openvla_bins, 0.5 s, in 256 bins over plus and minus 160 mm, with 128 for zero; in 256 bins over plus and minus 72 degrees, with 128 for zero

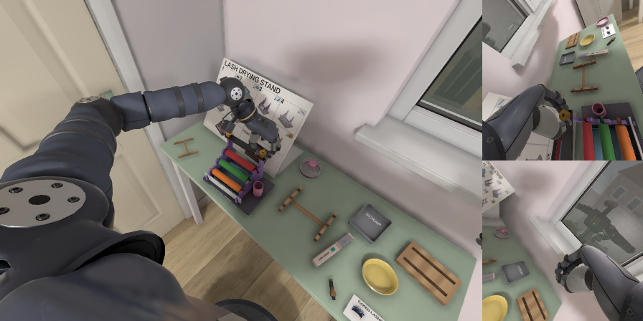R 454 158 405, 11 34 93, 29 -91 30, 0, tips 17 44 123, 24 54 125, 6 50 125, -10 42 60, -22 40 54. L 67 -25 710, -3 62 79, -97 -20 13, 18, tips 16 -31 124, 23 -63 125, 6 -65 125, -10 -40 59, -21 -40 54. Base. Head 33 51. Camera 704, 0 -62 -78

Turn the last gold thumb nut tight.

128 128 128 128 128 128 1 128 128 128 128 128 128 128 128 128 128 128 128 128 128 128 129 128 128 126 189 205 8 128 128 128 128 128 128 128 128 128 128 127 126 128 127 127 128 128 128 128 128
